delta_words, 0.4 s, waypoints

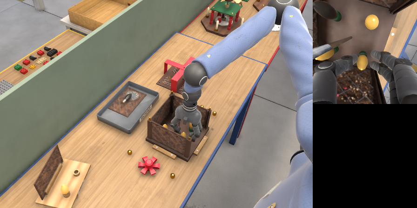R 155 1079 855, 0 100 -1, 93 0 -38, 30, tips 0 -28 177, 15 24 178, -15 24 178. Base. Camera 1161, 2 72 70, 100 -2 0

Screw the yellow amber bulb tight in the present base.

R left 16 away 1 tipaway 0 close 4t500503499i500501500m500500500
